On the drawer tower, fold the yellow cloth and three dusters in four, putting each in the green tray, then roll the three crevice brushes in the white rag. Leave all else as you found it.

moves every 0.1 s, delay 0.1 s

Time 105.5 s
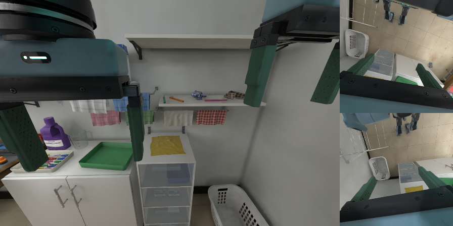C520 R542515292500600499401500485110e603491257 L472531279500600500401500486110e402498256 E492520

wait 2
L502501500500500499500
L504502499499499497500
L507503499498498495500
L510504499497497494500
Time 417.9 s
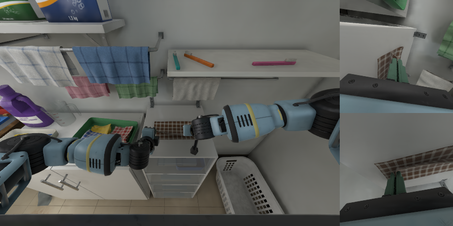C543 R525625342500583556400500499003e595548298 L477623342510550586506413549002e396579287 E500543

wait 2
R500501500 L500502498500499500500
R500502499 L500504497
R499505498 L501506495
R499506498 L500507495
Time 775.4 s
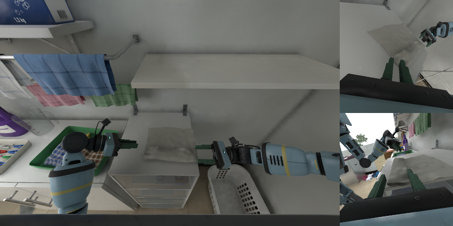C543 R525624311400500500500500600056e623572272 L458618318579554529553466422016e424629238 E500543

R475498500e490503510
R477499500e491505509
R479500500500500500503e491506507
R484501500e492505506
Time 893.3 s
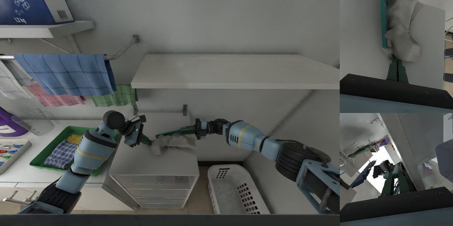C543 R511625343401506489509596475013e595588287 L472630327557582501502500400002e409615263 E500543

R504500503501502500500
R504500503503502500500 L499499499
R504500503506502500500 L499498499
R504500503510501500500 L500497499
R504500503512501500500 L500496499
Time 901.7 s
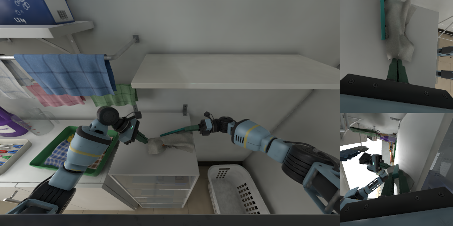C543 R516624346401512493509593536013e599588285 L468624326556583500500500400002e405612265 E500543

hold
hold
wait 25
R500500500497500500500 L500501500
R500500500494501500500 L500502500
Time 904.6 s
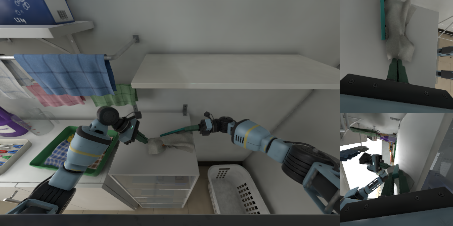C543 R516624346401512493509593536013e599588285 L468624326556583500500500400002e405612265 E500543

R500500500492501500500 L501503500
R500500501490502500500 L501503500
R500500501488502500500 L501504500
R500500500487502500500 L501504500
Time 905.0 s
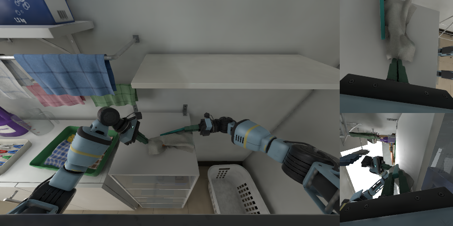C543 R516624346401511493509596524013e599587285 L469625326556583500500500400002e406613265 E500543

R500500500487502500500 L502503500
R500500501487502500500 L501503500
R500500501487502500500
R500500500487503500500 L500502500500500500510
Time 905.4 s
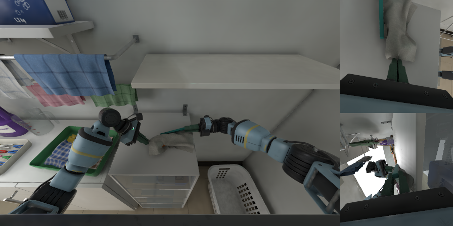C543 R516624346401511494510599505013e599587285 L469626326556583500500500400002e406613264 E500543

R500500500486503499500 L500502500500500500505
R500500501486502499500 L500501500500500500503
R500500501487502499500 L500501500
R500500501487503499500 L500501500500500500504
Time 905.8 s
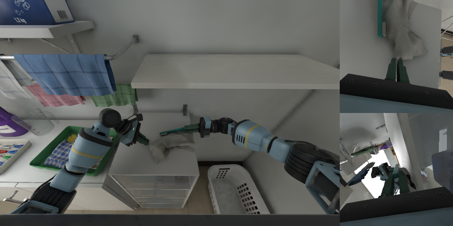C543 R516624346401511496511598484013e600586285 L469627326556583500500500400007e406613264 E500543

R501500501487503498500
R500500500487502498500 L500500500500500500504
R500501500487502499500
R500501501487503499500 L499500500500500500504
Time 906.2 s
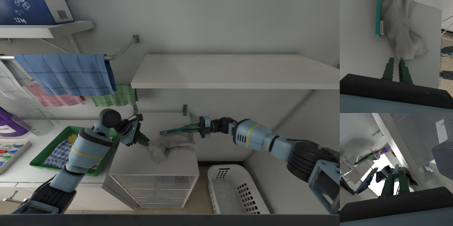C543 R516624347401513497513593465013e601584285 L469627326556583500500500400015e406613264 E500543

R500501501487503498500
R500501501487503498500 L499500500
R500501501487503499500 L499500500
R500501500487502499500 L498500500500500500504
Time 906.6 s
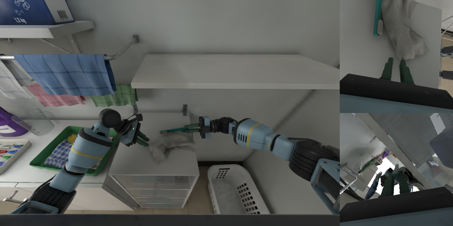C543 R516625347401515499513584447013e602583286 L469627326556583500500500400019e406613264 E500543

R500500500487502498500 L496498500
R500500501487502498500e501491504 L495495500
R500500501487503498500 L494493501
R500501501487503499500 L493493501500500500503
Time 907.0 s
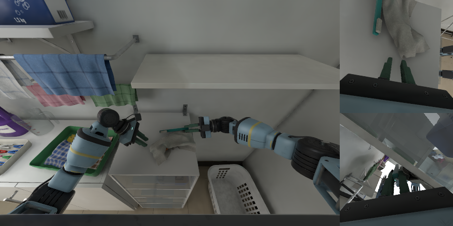C543 R516625347402517499513571431013e602580287 L467626326556583500500500400023e405613264 E500543

R500501501487502499500 L493492501
R500501501487502498500 L493491501
R500501501487503498500 L493491502e493494503
R500501500487503498500 L494492502500500500503e491492504
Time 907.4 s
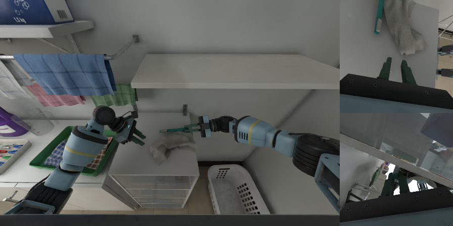C543 R516625347402520499512556418013e602578288 L464623326556583501500500400026e403612264 E500543

R500501500487502499500 L497494502
R500501501488502499500 L500494503500499499500
R500501501488503498500 L502494506500498498500
R500501501488504498500 L504495509500498497500
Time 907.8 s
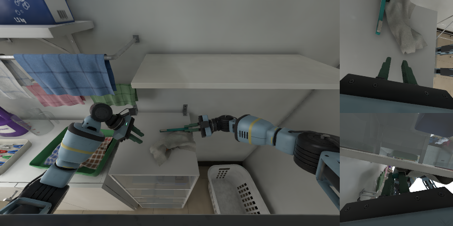C543 R516626348402522499510539409013e602576289 L463620327556583501501500400029e401609266 E500543

R500501500488503498500 L507495513500499497500
R500501501488503498500 L510495516500499497504
R500501501488503498500 L512495519500498497500
R500501500489503498500 L514496521500498497500
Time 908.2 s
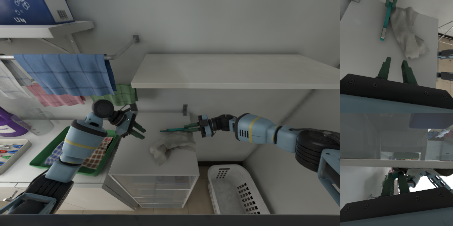C543 R516626348403525499506522403013e602574289 L466618333560580502503500400033e404608269 E500543

R500500500489503498500 L514496522500498497500
R500501501490503499500 L514496520
R500501501492502499500 L512497516500499498500
R500501500494501499500 L509498512
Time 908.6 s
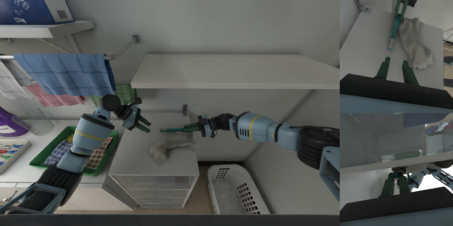C543 R516626348404528500502505400013e602572290 L471616342563578503506499400033e410605276 E500543

L505500507
hold
R500500500500500499500
hold
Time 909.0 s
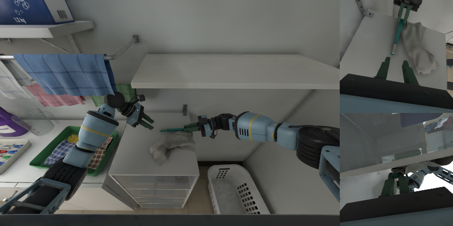C543 R516627348404528499501500400013e601572291 L474616345564577503506499400033e413604278 E500543

L500500500501499500500
R500501500502500499500 L504500500502500500500
R500500500504500499500 L510500500504501499500
R500500500506500499500 L516502500506501499500
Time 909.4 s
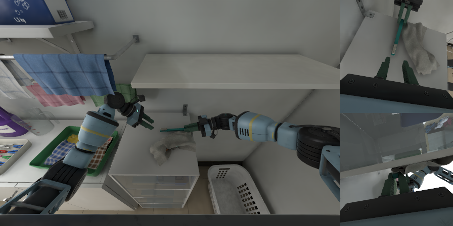C543 R516626348404529499501501400013e602572290 L475616345564577505506501400033e413605278 E500543

R500500500508500499500 L519504501508502499496
R500500500509500499500 L521506501509502499500
R500500501509500499500 L522507501509502499500
R500500501509500499500 L521508501510502499500
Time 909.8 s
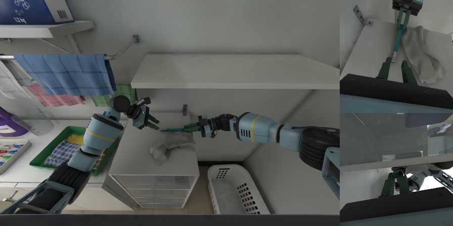C543 R516626348404529502501512401013e603572289 L482617345565575511504512401029e416607276 E500543

R500500500509501499500 L520509502510502499500
R500500500506501499500 L519512502506501499500
L517512503
L515514504
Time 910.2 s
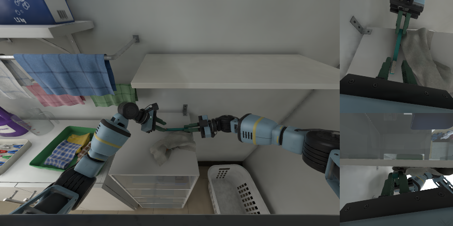C543 R516626348404529506501523403013e605573288 L491621346567572519501524403029e420610274 E500543

L513515504
L510513504501500500500
L507510503
L504506501
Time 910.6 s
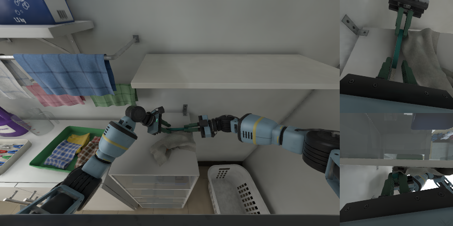C543 R516626348404529506501524403013e605573288 L497627348567572519501524403029e424611274 E500543

hold
L500500500
hold
L500499500500500500471
hold
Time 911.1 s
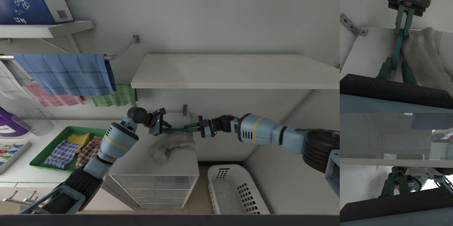C543 R516626348404529506501524403013e605573288 L498628348567572519501525403029e425612274 E500543

L500500500
hold
hold
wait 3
R501500503501501500510 L500500499499501500500
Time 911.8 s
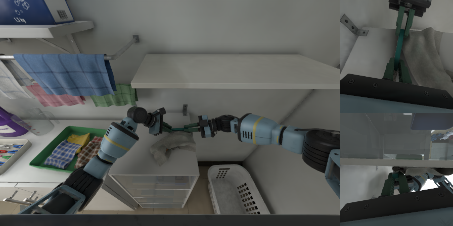C543 R516626348404529505502523403013e605573288 L498628348567572520502525403013e425611274 E500543

R503498505
R511495505 L499499500499501500500
R519492502 L498498500
R526491501501500500500e512489495 L497498499498500501500
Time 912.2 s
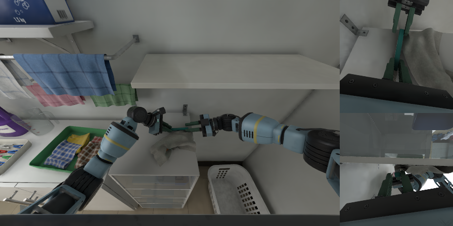C543 R519625349404529506501524403023e606572288 L498628348567572519501524403013e425611274 E500543

R527492501502499500500e511491495 L495498499497497500500
R523494500505497501500 L493495500496493498500
R518497499507496502500 L489494499494490498500
R516498499508496503500 L486491499493489498500
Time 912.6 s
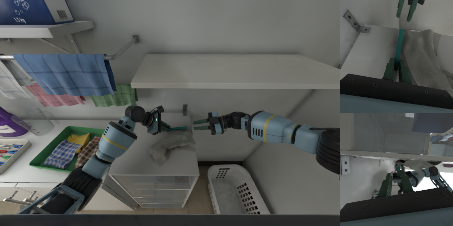C543 R530622350404528505503529404023e610569285 L495626348567572520508519402013e424611274 E500543

R515498499508496502500 L484491499493489497500
R513499498508496502500 L482491498493489497500
R510498498508496503500 L481492497493489498500
R508499497508496502500 L481493498493488498500
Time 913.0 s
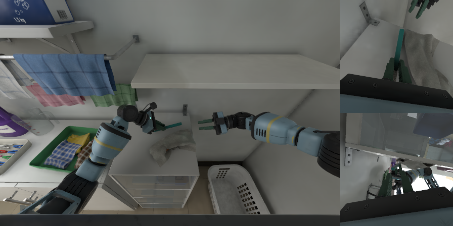C543 R536621349403523503507541409023e612571284 L488622347566572523525508404013e421613271 E500543

R506499497508496502500 L481495498493489498500e489502494
R505500497510496502500 L482498497495490499500
R503502496512497502500 L483500497497491500500
R503502494513498502500 L484500498499492500500
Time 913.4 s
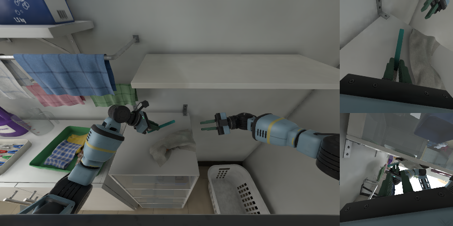C543 R538621348402520500511553416023e612573283 L480621346563572528541500409013e417614268 E500543

R503502492513498502500 L484501498499492501500
R503502491514498502500 L483502497499492501500
R502504489514498502500 L482501497499492501500
R501504488514498502500 L483502496499492501500
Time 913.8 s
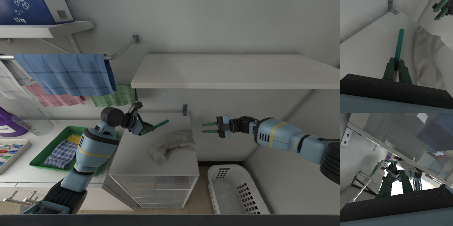C543 R540622345401517501511570429023e614576280 L473621345559573534551499414013e414616264 E500543

R502504487513498502500 L483502496499492502500
R502504487513497502500 L483503497499492502500
R501505486513497502500 L483502498499492501500
R501505487513498502500 L483503498499492501500
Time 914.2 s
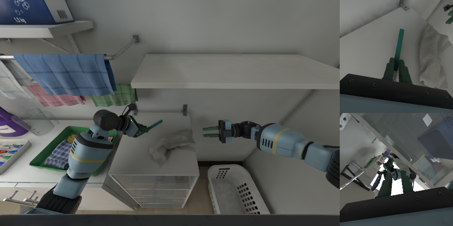C543 R540623339401513500511583445023e617578276 L465622343553575540562499421013e410618260 E500543

R501504487513498501500 L483502498500492501500e500505490
R501504487514498501500 L484502499500492501500e508508490
R501504487514498502500 L485503499499492502500e513509491
R500505487513499502500 L485505499498493502500e513508493
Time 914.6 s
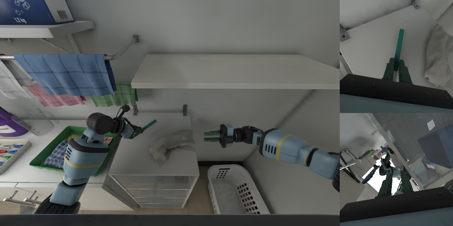C543 R541625333401511500510592463023e620581272 L458623343546576545571499429013e411620256 E500543

R498504487513500501500 L484504500499494502500e508505494
R498504487513500501500 L484506500499495501500e508505494
R498504487514500501500 L484506501499495501500e510505495
R497505487513500501500 L486508501498494501500e507504495
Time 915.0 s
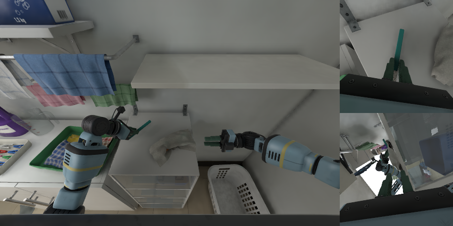C543 R540627328400508501508598482023e622583267 L451625342541578548577499436013e415623253 E500543

R498503489512500501500 L487507500498495502500
R498503491509500501500 L489506500499496501500
R498502493506500501500 L492505500499497501500
R499501497503500500500 L496503500
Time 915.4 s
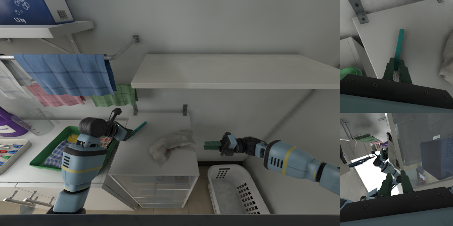C543 R539628323400507503506600498023e624585263 L446628342536580549581499441013e416624251 E500543

R500501499501500500500e500497502
hold
hold
hold
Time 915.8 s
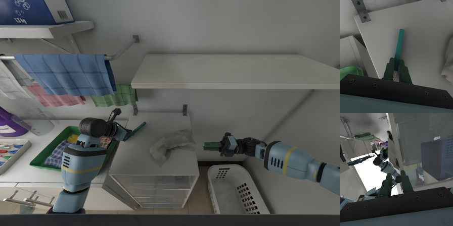C543 R539629323400506503506600500023e624584263 L445628342535580548581499442013e416624251 E500543

L500501500
L500503500
L500505500
L500505500
L500505500
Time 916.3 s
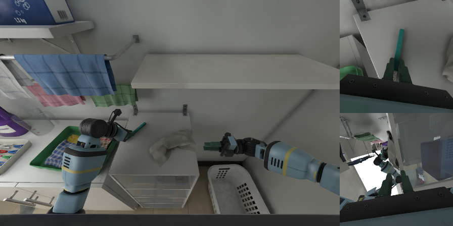C543 R539629323400506503506600500023e624584263 L445630342535580548581499442013e416624250 E500543

L500500500
hold
hold
hold
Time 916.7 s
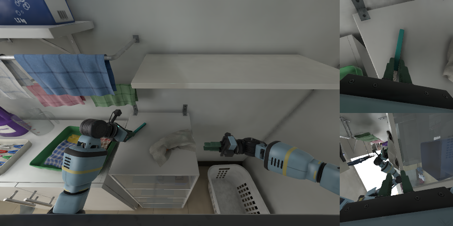C543 R539629323400506503506600500023e624584263 L445630342535580548581499442013e416624250 E500543

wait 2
L500499500501500500515
L500496499501500500517
L498486496
L497475493500501500500
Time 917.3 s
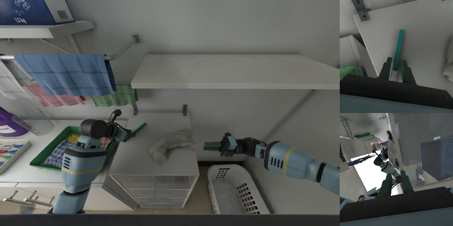C543 R539629323400506503506600500023e624584263 L445629342535580549581500442030e416624250 E500543

L499477490500505500500
L503484488500510500500
L507489486500513500500
L510490484500514500503
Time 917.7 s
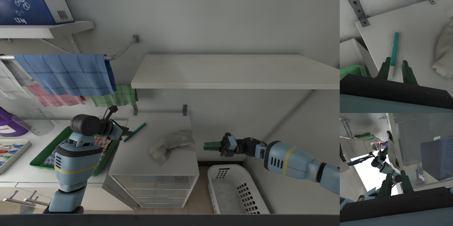C543 R539629323400506503506600500023e624584263 L445621338539580547577500436030e414623252 E500543

L513492482500514500500
L516493481500514500503
L518494480500514500500
L519496479499514500500
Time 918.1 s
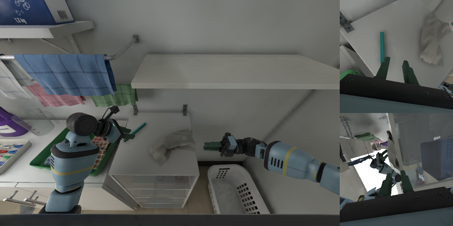C543 R539629323400506503506600500023e624584263 L451617331547580538562501422034e413622252 E500543

L519498479499514500500
L519499479500514500503e498500499
L520500478500514500500e491498499
L520501478499514501500e486495501
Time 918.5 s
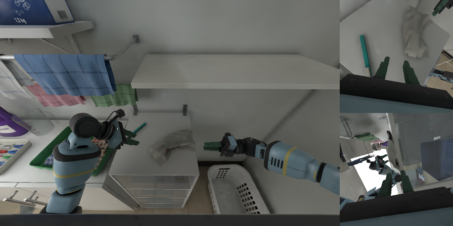C543 R539629323400506503506600500023e624584263 L459616322554580527545500410037e413622252 E500543

L521501477499514501500e483492503
L523502477500514501503e488494503
L524504477500513501500e498498502
L522504478499512501500e500499503
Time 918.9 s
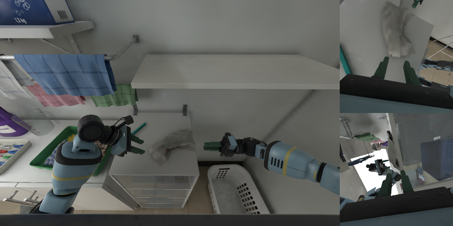C543 R539629323400506503506600500023e624584263 L468616312557581515525500403040e407620253 E500543

L518504482499510501500e500499503
L513504487500507500500e501500501
L508501493
hold
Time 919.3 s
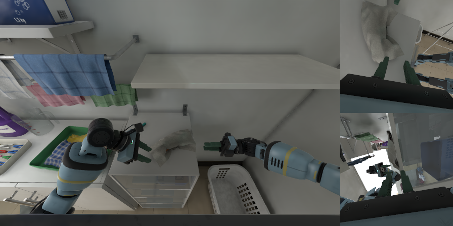C543 R539629323400506503506600500023e624584263 L476618304557582506510500401040e407620254 E500543

L500500500499500500500
hold
L500500501500500500500
L500500500
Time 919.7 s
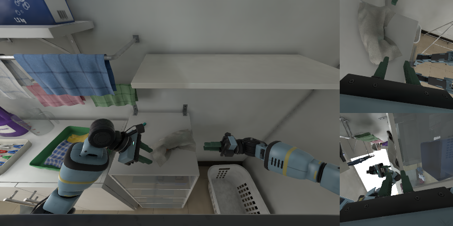C543 R539629323400506503506600500023e624584263 L477618304558582505510500400040e407620254 E500543

R500499500502499499500
R500497499505499497503 L501500500
R500494499509499496500 L502500500500501500500
R500493499511498495500 L502501500
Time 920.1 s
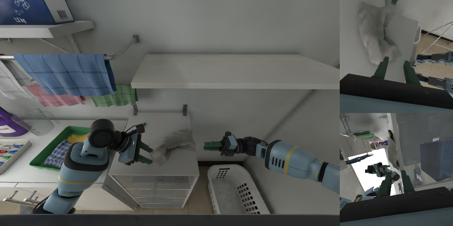C543 R539628323400509502509599505026e625584263 L477618304558582505510500400040e408620254 E500543

R499494499512497494500 L502501499
R498493499513497494500 L503501499500501500497
R499493499513497493500 L503501500500501500497
R499494499513497493500 L502501500
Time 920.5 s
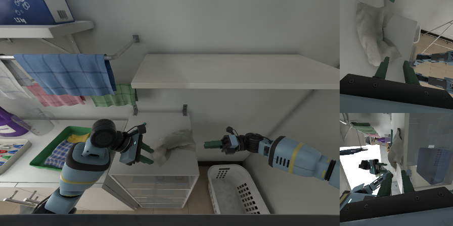C543 R539625322401517501516596524026e627580263 L479618304558582504508500400037e408620254 E500543

R498494499513497493500 L502501500500501501500
R498495499513497494503 L503502499
R498495500513498494500 L503502500
R498496500513498493500 L503502499500501500500
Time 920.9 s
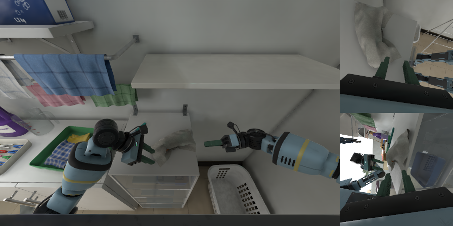C543 R538623322403526501524587543029e628577262 L480619303557582504507500400037e409620255 E500543

R498496499513497493500 L503501499
R498497499513497494500 L503501499500501500497
R497498500514497494500 L503502500500501500497
R497498500514497493500 L503502500
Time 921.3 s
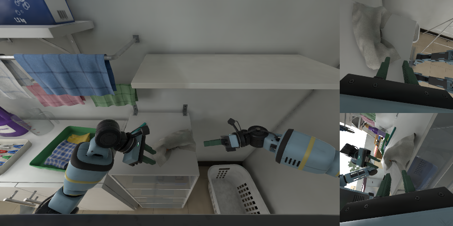C543 R537621322406535503529574560029e630574261 L481620303557582503505500400034e410620255 E500543

R497499499513497493500 L503502499
R497499500512497493503 L503502499500501500500
R496500500512495493500e500491504 L503502499
R496500500511494493500 L503502500
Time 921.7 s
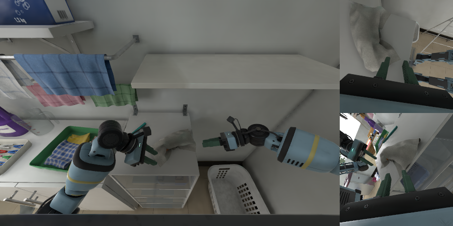C543 R535621322410543506533558575032e631572261 L482621303557582502504500400034e410620255 E500543

R495500500511493492500 L503503499
R494502500510493491500 L503503499
R493501500510493492500 L503502499
R492501500511493492500 L503503499
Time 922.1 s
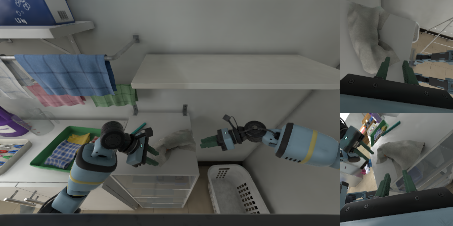C543 R533621322415552505530541586032e630569264 L484622303557582502504500400034e411621254 E500543

R492503500511493492500 L503503499
R491502500511493492503 L503503499
R491503500510493492500 L503504499
R491503500510493492500 L504505499
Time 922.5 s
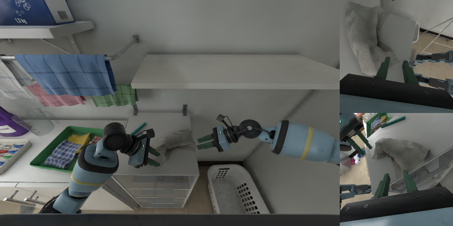C543 R530622322421561506524522594035e628567268 L485623302557582502504500400034e412621254 E500543

R491505500510493492500 L504505499
R491505500510493492500 L504506499
R492506500509494493500 L504507499
R492508499507496495500 L504508500
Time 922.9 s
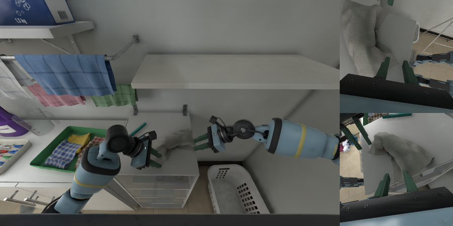C543 R526624322428568508516505599035e625565273 L487626302557582502504500400034e412622253 E500543

R494512500504498497500 L504510500
R495513500 L503512500
R498509500 L502508500
R499503500
